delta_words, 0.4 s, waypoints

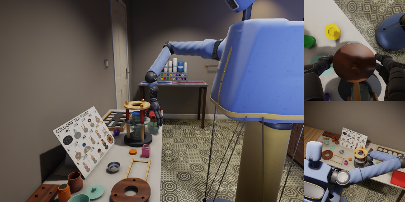R 9 575 1407, 0 100 0, 66 0 -76, 116, tips 0 -70 176, 15 68 178, -15 68 178. Base. Camera 661, 0 27 96, 100 1 0

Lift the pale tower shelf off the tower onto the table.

R up 151 open 1t500499500i500500500m500500500 B500500500
